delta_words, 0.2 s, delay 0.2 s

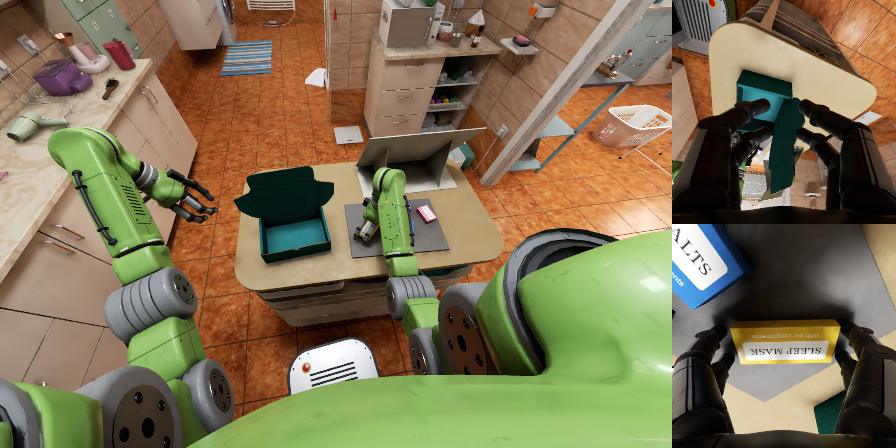R 128 716 452, -9 99 5, -59 -1 -81, 123, tips 19 -70 147, 18 70 146, -18 70 147, -18 -69 147. L -365 504 382, 34 92 19, -49 1 87, 29, tips 19 23 146, 18 -23 147, -18 -23 146, -18 23 146. Base. Head -14 57. Camera 1601, 0 84 54, 100 0 0

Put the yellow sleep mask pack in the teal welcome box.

R near 1 tipaway 0 close 10t500505500i500494500m500495500r500506500 L near 1 open 1t500500500i500500499m500500500r500501499 B500500500
